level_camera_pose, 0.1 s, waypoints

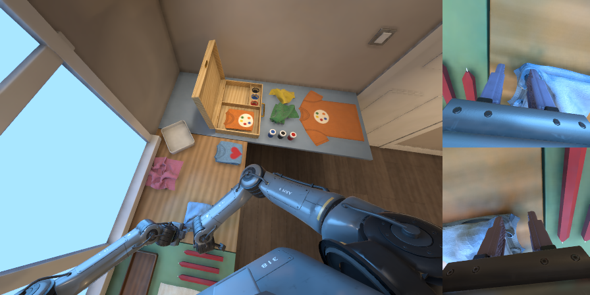R -93 913 -123, -13 99 -3, -17 -5 -98, 38. L -210 913 -104, 11 99 -7, 18 5 98, 38. Base. Head -25 67. Camera 951, 0 92 40, 100 0 0
R477728219487599497483495402038 L447728224511599493518505598038 B500500500 E500500

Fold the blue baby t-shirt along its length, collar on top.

R476728218487599495483493402038 L447728223510599491518507598038 B500500499
